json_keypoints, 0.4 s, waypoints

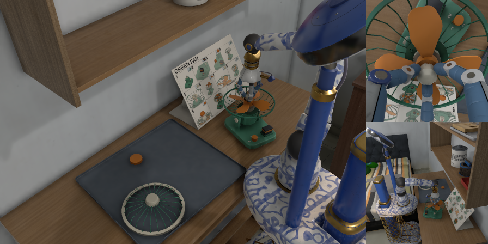R 449 -113 184, -1 0 -100, 12 99 0, 22, tips 0 -19 146, 18 9 146, -16 10 146. Base. Camera -499 849 1190, 64 -41 -65, -58 -82 -4
{"arm": {"points": [450.9, -112.9, 304.1, 446.9, -133.9, 184.2, 452.1, -91.8, 184.1], "thumb": [0.0, -18.8, 145.7], "index": [17.5, 9.5, 146.0], "middle": [-16.3, 9.6, 145.7]}, "base": [0.0, 0.0, 0.000]}

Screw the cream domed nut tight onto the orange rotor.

{"arm": {"points": [450.7, -113.0, 305.0, 438.6, -120.7, 185.1, 460.7, -105.2, 185.0], "thumb": [0.0, 4.2, 132.7], "index": [-13.5, -6.6, 125.0], "middle": [12.7, -7.4, 124.7]}, "base": [0.1, 0.4, 0.000]}
